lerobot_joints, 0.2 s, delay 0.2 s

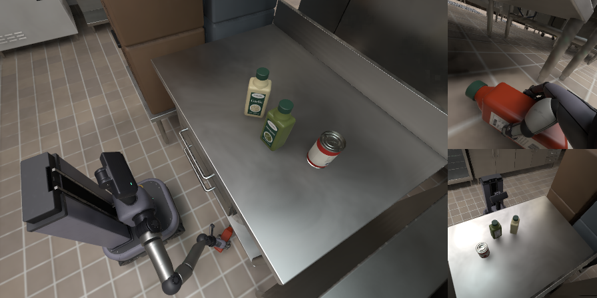R joints 30 92 110 122 11 52 -35, 418 -360 54, 42 22 -88, 46 -89 0, 62, tips 13 4 105, 17 77 106, 3 79 105, -11 80 102. Torso joints 13. Camera 296 -507 1495, 27 45 -85, 87 -49 2
{"j1.pos": 29.9, "j2.pos": 92.1, "j3.pos": 110.2, "j4.pos": 122.3, "j5.pos": 11.0, "j6.pos": 52.1, "j7.pos": -35.4, "grip.pos": 77, "thumb_x.pos": 13.1, "thumb_y.pos": 3.6, "thumb_z.pos": 104.9, "index_x.pos": 17.3, "index_y.pos": 76.8, "index_z.pos": 105.9, "middle_x.pos": 3.5, "middle_y.pos": 79.3, "middle_z.pos": 105.5, "ring_x.pos": -10.8, "ring_y.pos": 79.7, "ring_z.pos": 102.4, "t1.pos": 13.1}

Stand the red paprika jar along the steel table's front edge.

{"j1.pos": 31.7, "j2.pos": 96.4, "j3.pos": 110.9, "j4.pos": 125.8, "j5.pos": 14.7, "j6.pos": 52.0, "j7.pos": -37.2, "grip.pos": 51, "thumb_x.pos": 13.3, "thumb_y.pos": 19.0, "thumb_z.pos": 103.4, "index_x.pos": 17.3, "index_y.pos": 70.0, "index_z.pos": 105.7, "middle_x.pos": 3.5, "middle_y.pos": 74.4, "middle_z.pos": 105.3, "ring_x.pos": -10.8, "ring_y.pos": 71.2, "ring_z.pos": 102.5, "t1.pos": 13.1}
